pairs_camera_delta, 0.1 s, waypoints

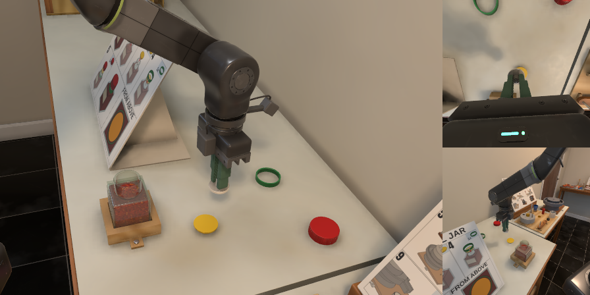R -3 59 802, -7 80 59, 49 54 -68, 12. Base. Camera 628, 8 -80 -59

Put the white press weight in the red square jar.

position x=-58 y=-34 z=-34 rotation rx=+0.2 ry=-3.9 rz=-2.5 grip=-4 | base forward=+1 left=+0 turn_left=+0.0
